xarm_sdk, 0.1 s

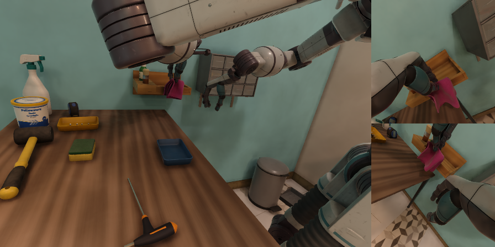R 508 -199 117, 1 1 -100, 98 -21 1, 41, tips 22 28 153, 30 89 155, 6 89 154. L 708 -139 225, 27 -20 -94, -75 56 -34, 0, tips 26 -44 154, 29 -65 156, 5 -58 153. Base. Camera 143 666 356, 47 -81 -35, -84 -54 11
right.set_servo_cartesian([508.1, -199.0, 116.9, 179.3, -0.4, 78.1])
right.set_gripper_position(291)
right.move_thumb(21.5, 27.5, 153.3)
right.move_index(29.9, 88.8, 154.7)
right.move_middle(5.6, 88.6, 154.3)
left.set_servo_cartesian([708.3, -138.9, 225.1, -160.2, 0.1, -126.6])
left.set_gripper_position(0)
left.move_thumb(25.7, -43.6, 154.2)
left.move_index(29.3, -65.0, 155.6)
left.move_middle(4.6, -58.3, 153.4)
base.move(0.0, 0.0, 0.0)

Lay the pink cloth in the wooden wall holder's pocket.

right.set_servo_cartesian([507.6, -198.9, 116.5, 179.4, -0.5, 78.1])
right.set_gripper_position(290)
right.move_thumb(21.4, 27.6, 153.3)
right.move_middle(5.6, 89.1, 154.6)
left.set_servo_cartesian([734.3, -157.8, 221.2, -160.0, 0.1, -126.6])
left.move_thumb(25.8, -81.5, 137.9)
left.move_index(28.4, -37.9, 143.5)
left.move_middle(7.0, -50.1, 148.8)
base.move(-0.1, 0.0, 0.0)
